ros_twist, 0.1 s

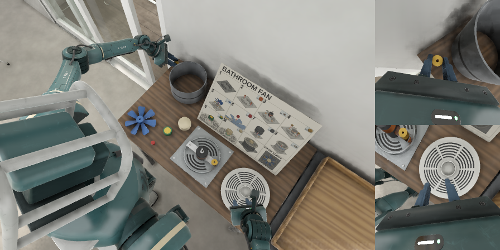R 333 -293 85, 28 37 -88, 79 -62 -1, 37. L 602 373 41, 49 -41 -77, -65 -76 -1, 25. Base. Camera 155 -243 1051, 24 30 -92, 73 -68 -4

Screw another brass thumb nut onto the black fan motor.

right_twist: {linear: {x: 0.000, y: 0.000, z: 0.000}, angular: {x: 0.00, y: 0.00, z: 0.00}}
right_gripper: {position: 0.037}
left_twist: {linear: {x: -0.208, y: 0.046, z: 0.069}, angular: {x: 0.00, y: 0.00, z: 0.00}}
left_gripper: {position: 0.000}
cmd_vel: {linear: {x: 0.000, y: 0.000}, angular: {z: 0.00}}
